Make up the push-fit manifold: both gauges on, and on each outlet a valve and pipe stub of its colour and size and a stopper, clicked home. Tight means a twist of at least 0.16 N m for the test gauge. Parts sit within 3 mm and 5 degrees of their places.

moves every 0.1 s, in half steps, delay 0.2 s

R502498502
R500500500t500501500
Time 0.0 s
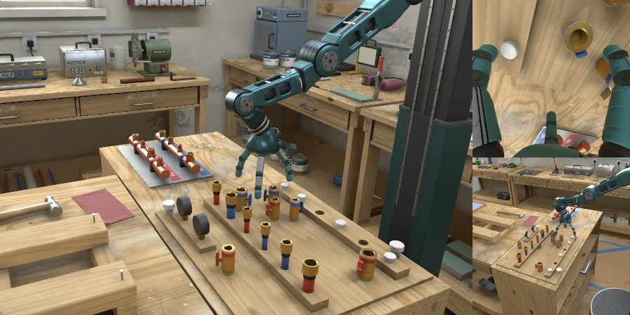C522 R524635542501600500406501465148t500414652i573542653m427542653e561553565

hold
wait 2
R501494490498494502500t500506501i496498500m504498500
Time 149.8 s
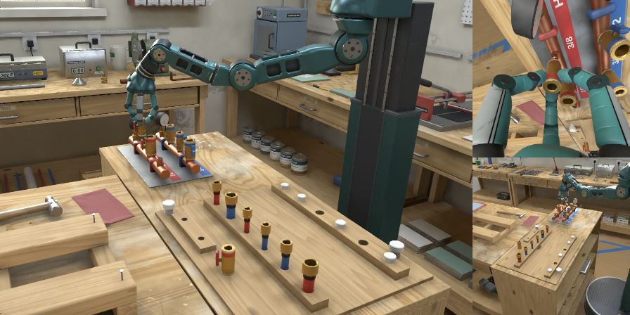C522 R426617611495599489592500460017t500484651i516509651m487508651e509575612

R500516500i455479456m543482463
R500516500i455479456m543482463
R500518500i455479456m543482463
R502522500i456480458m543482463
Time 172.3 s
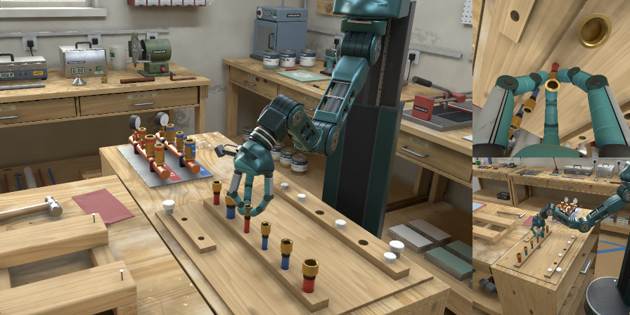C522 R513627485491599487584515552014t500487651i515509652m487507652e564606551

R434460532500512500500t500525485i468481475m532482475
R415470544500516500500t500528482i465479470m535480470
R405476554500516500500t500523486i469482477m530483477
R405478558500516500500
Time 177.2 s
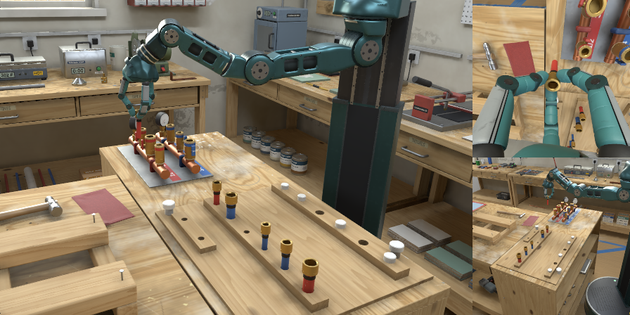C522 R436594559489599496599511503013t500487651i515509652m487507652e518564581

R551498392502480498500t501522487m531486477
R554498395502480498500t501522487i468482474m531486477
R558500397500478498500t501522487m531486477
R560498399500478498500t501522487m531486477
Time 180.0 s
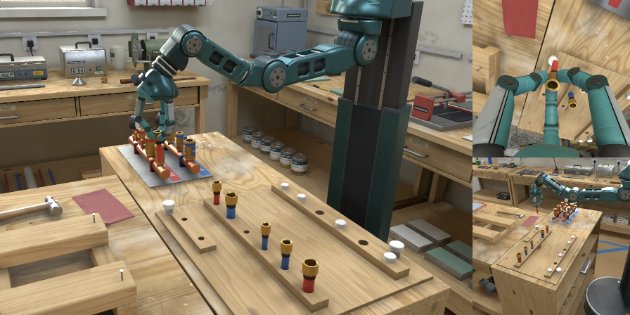C522 R453596525495600498596505528013t500487652i515509651m487507652e524564564

Rt501522487m531487478 B500500429
Rt501522487m531487478 B500500438
R502500498t501522487i467481473m531487478 B500500449
Rt501522487m531487479 B500500462
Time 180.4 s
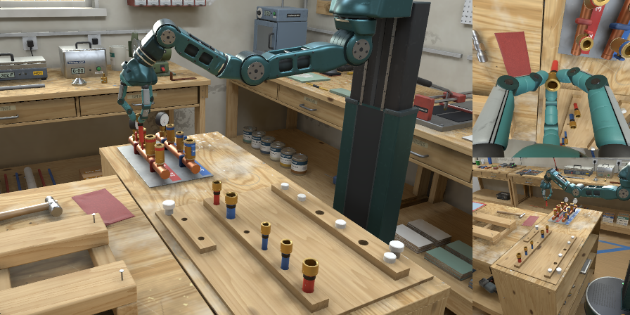C522 R435595561495600499600505506013t500487652i515509651m487507652e513564583

R501500496t501522487m531487479 B500500476
R501500496t501522487m531487479
R501500494t501522487m531487478
Rt501522487m531487478
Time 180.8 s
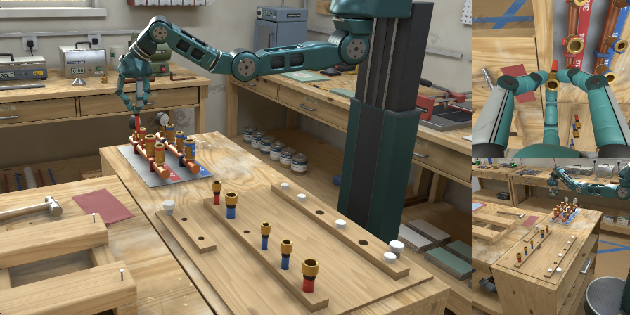C522 R429596582495600499600505494013t500487652i515509651m487507652e509564595

Rt501522487m531487478
R500498502500498500500t501522487m531488478
Rt501522487m531488479
Rt501522487m531488478
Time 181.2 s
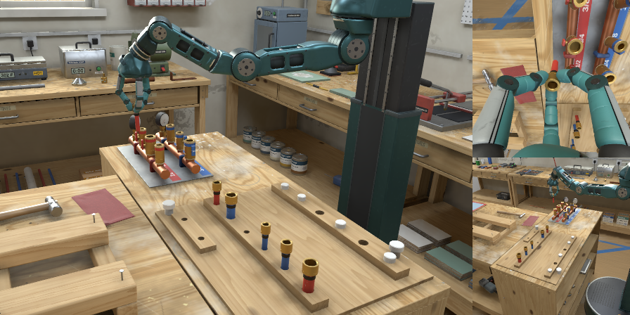C522 R429596581495600500600505494013t500487652i515509651m487507652e509564595

Rt501522487m531488478
Rt501522487m531488478
Rt501522487m531488478
Rt501522487m531488478
R499498510500502500500t501522487m531488478
R495498525500504500500t501522487i467481472m531488478
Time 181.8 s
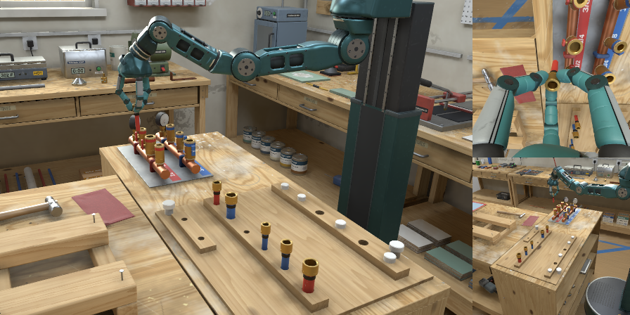C522 R429595582495600500600505495013t500487652i515509651m487507652e509564595

R492496544500508500500t501522487m531488478
R491494562500510500500t501522487m531488478
R491494578500514500500t501522487m531488478
R493496590500516500500t501522487m531488479
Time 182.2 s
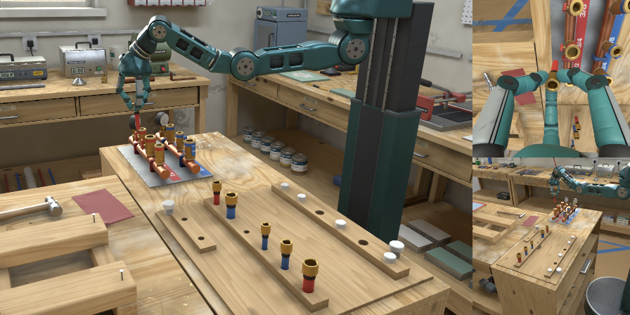C522 R428595586495600500600505492013t500487652i515509651m487507652e508564597

R494498586500516500500t501522487m531488479
R496500571500512500500t501522487m531488479
R499504551500508500500t501522487m531488479
R500506530500506500500t501522487m531488479
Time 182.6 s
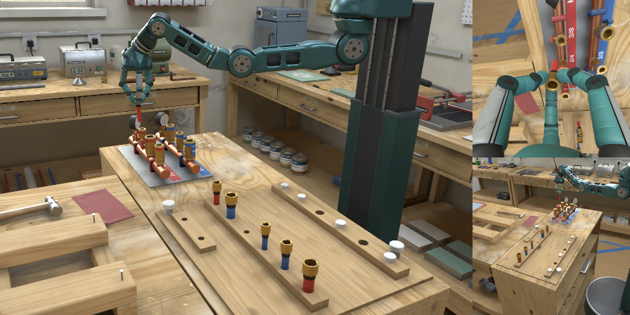C522 R426594603495600500598505482013t500487652i515509651m487507652e507563606

R500506516t501522487m531488479
Rt501522487m531488479
Rt501522487m531488479
Rt501522487m531488479
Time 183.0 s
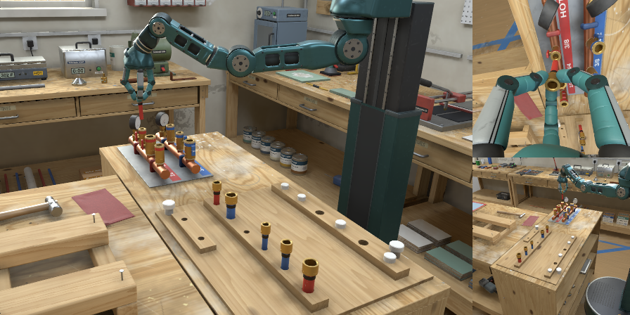C522 R426595611495600500597505477013t500487652i515509651m487507652e507564610

Rt501522487m531488479
R502508498500500502500t501522487m531488479
R504518499501500504500t501522487m531488479
R504528499501500504500t501522487m531488479
R502530500t501522487m531488479
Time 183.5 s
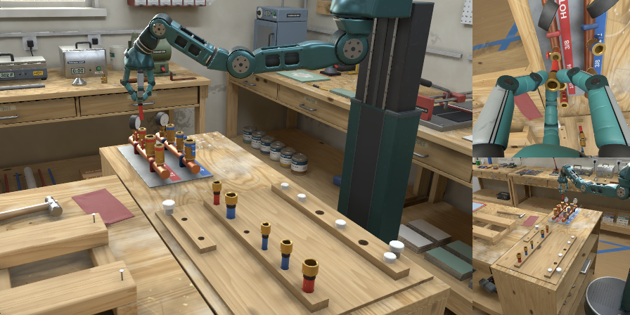C522 R426597611494600500597506477013t500487652i515509651m487507652e507565610

R502526500t501521487m531488479
R500520500t501521487m531488479
R500516500t501522487m531488479
R500516500t501521488m531488479
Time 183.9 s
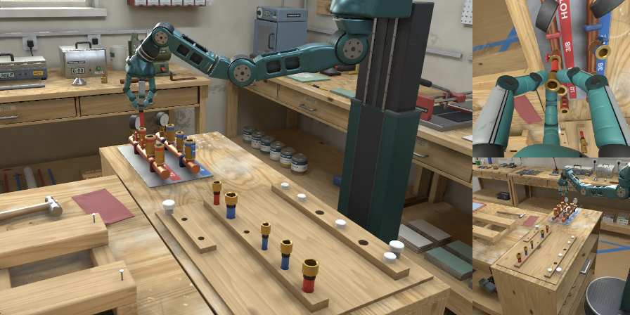C522 R426602611493600500597507477013t500487652i515509651m487507652e508571610

R500518500498500502500t501521488m531488479
R498522500t501521488m531488479
R498526502500500500500t501521487m531488479
R498528502t501521487m531488479
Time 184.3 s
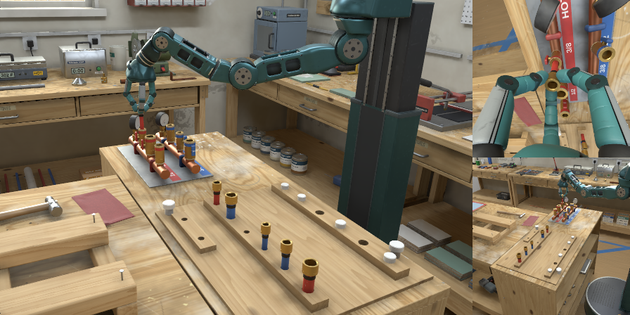C522 R426606611492600500597508477013t500487652i515509651m487507652e509574610

R498528500t501521487m531488479
R500536500t501525485i464479468m534486475
R498538500t501528482i461478463m537484470
Rt500532476i462478466m539477462
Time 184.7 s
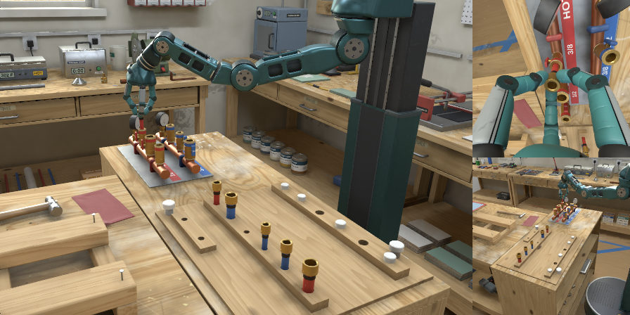C522 R426608611491600500597509478013t500487651i515508651m487507652e509576610

R498530500
R498516500
R498506500t500531477m539478463
R496498501
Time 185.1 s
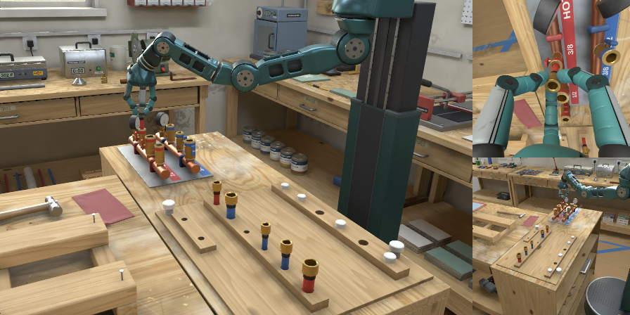C522 R426608611491600500597509478012t500488651i515509651m488507651e509576610

R498496502
hold
R500496500
hold
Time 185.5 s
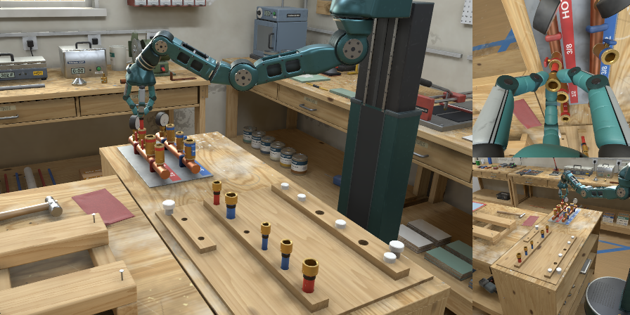C522 R426608611493600500597507478013t500488651i515509651m488507651e509575610

Rt500530479i462478467m537478465
R500498500t500515492i479488488m521488487
R500500500t500499500i499500500m501500500
R500502500i501500500m499500500
Rt500499499i501501499m499500499
Rt500499499i501501499m499500499
Rt500498499i502501499m498501499
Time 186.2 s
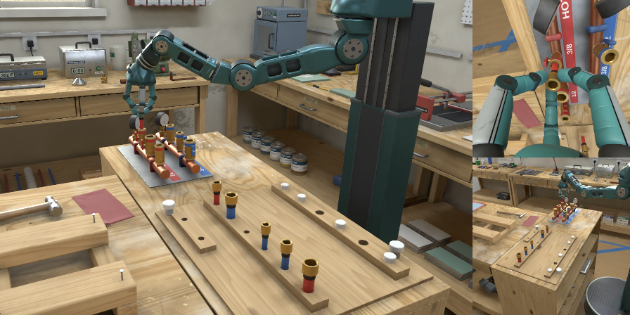C522 R426608611492600500597508477017t500485652i517510652m486508652e509575610

R500492500t500489501i508505501m491505500
R500476500t500483501i515509501m483510500
R499460490500498500500t500484501i513507501m486508501
R498452472500494500500i507504501
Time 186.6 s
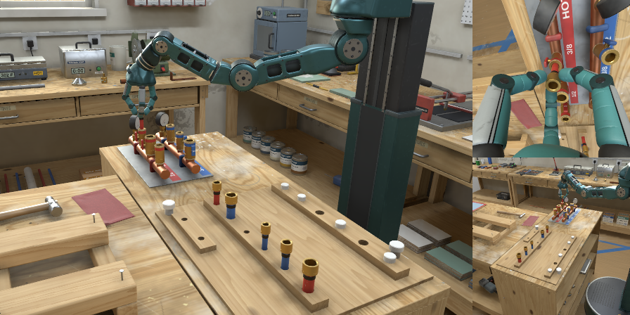C522 R426608611492600500597507477023t500482651i520511651m484509651e509575610

R500458443500490500500i501500500
R502472415500486502500
R504486396500482502500
R507494392500480500500
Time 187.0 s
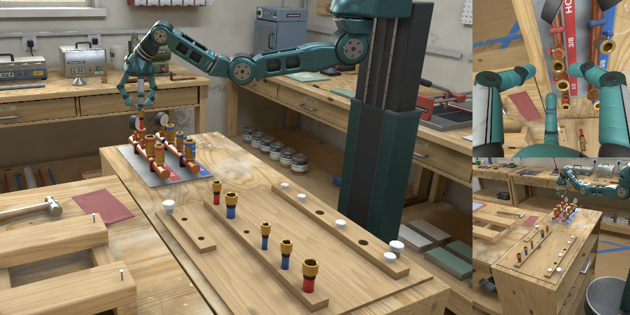C522 R426599606492600500598508481053t500466652i531518652m470517652e508569607

R511500393500480500500
R513502395500480502500
R517506395500480502500
R521508394498480500500
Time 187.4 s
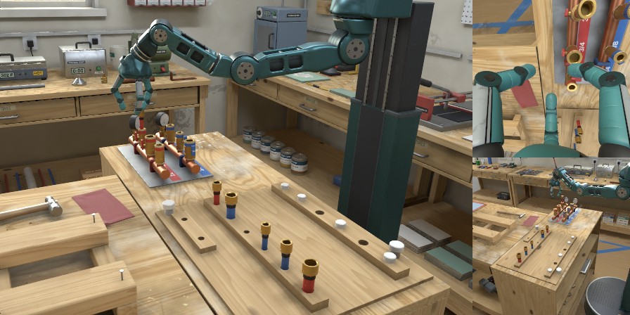C522 R427597584492600499600508494053t500466652i530518652m470517652e509567597

R526508395498480500500
R528508397500480500500
R532510398500482500500
R534512400498482502500
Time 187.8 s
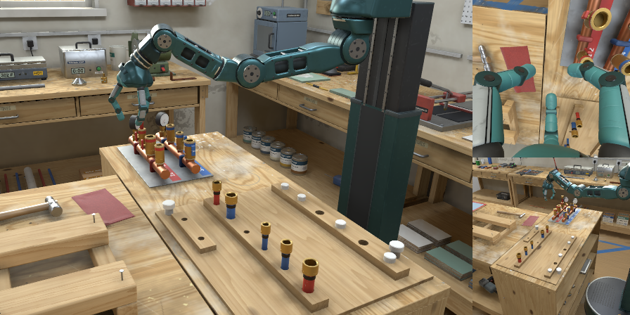C522 R432599562491600497599509509053t500466652i530518652m470517652e512567586

R539514402498480502500
R541516403500480500500
R543516405500482500500
R544516411498482500500
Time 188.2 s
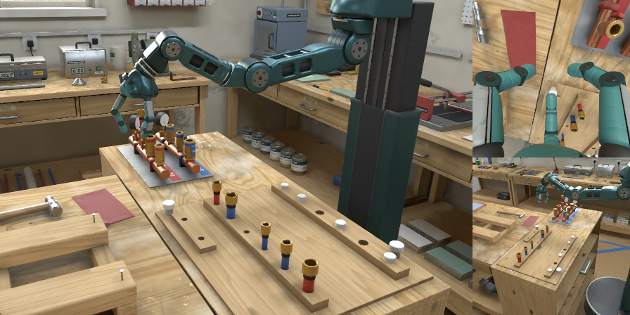C522 R439601542491599496597510522053t500466652i530518652m470517652e517568576

R542518423498484500500
R536516438500488500500
R526514456500492500500
R516510473498494500500
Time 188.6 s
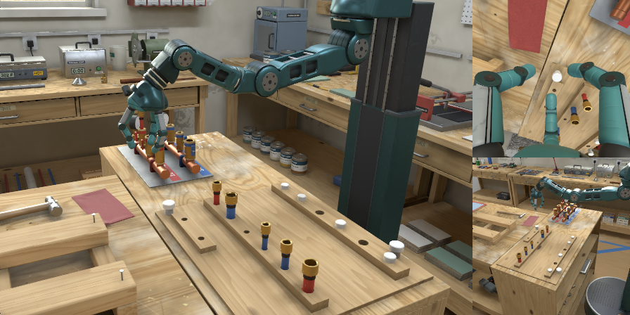C522 R448605524491599495593510534053t500466652i530518652m470517652e522569568

R508510487498496500500
R503504495
hold
hold
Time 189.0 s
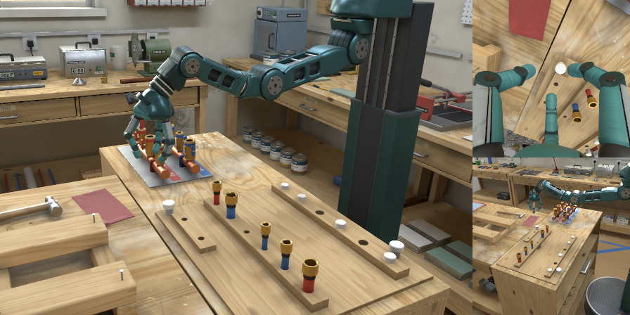C522 R452607517491599494592510539053t500466652i530518652m470517652e524571565

hold
hold
hold
R500500502
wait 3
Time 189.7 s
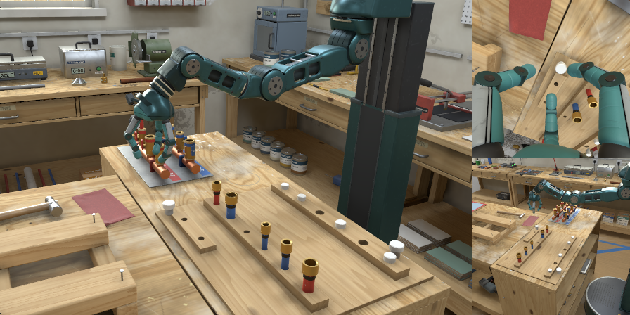C522 R452607517491599494592510539053t500466652i530518652m470517652e524571565

B500500504
B500500515
R500500500 B500500530
R502500498 B500500545
R503500495 B500500557
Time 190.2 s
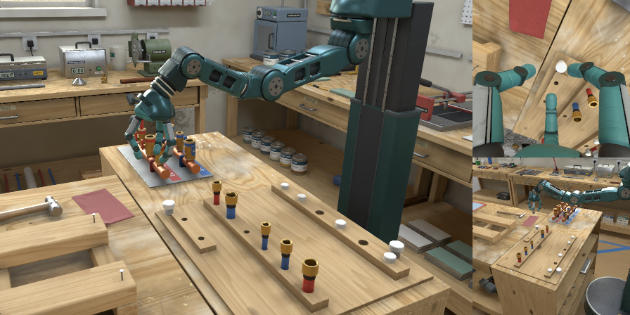C522 R454607515491599493591510540053t500466652i530518652m470517652e525571564

R503500495 B500500567
B500500573
R502500500 B500500577
B500500578
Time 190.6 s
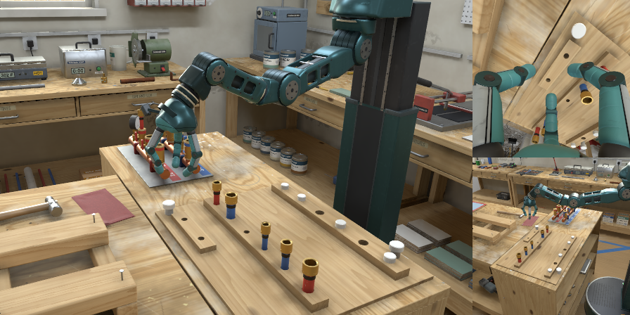C522 R472607492493599492584510553053t500466652i530518652m470517652e535571552

R502500500 B500500576
B500500570
B500500560
B500500549
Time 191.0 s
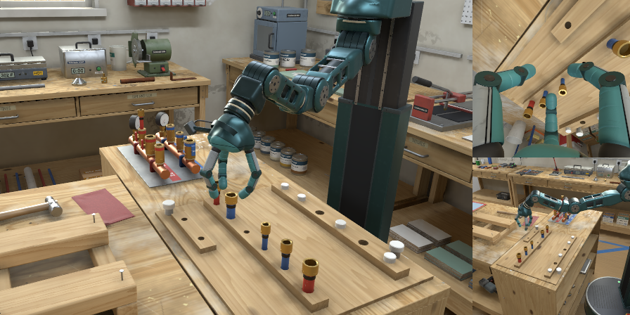C522 R505607465494599491570510570053t500466652i530518652m470517652e553571537

R496498503 B500500536
B500500522
R494500503
R494500503
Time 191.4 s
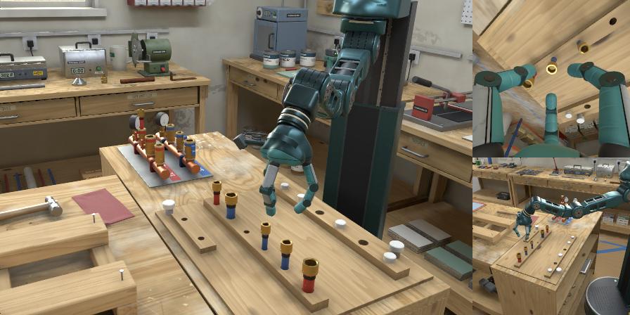C522 R529607452496599490559510580053t500466652i530518652m470517652e567571530

hold
hold
hold
hold
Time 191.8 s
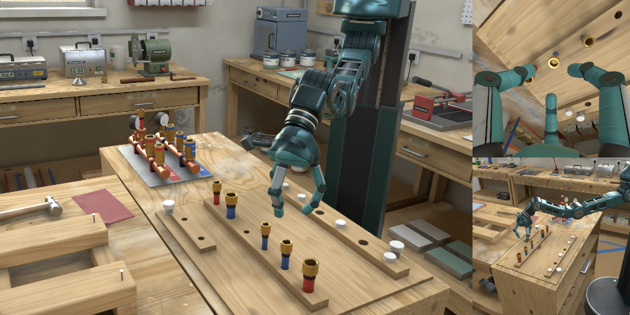C522 R531607451496599490558510581053t500466652i530518652m470517652e568571529

R502512500
R502526500
R504538499
R506540499
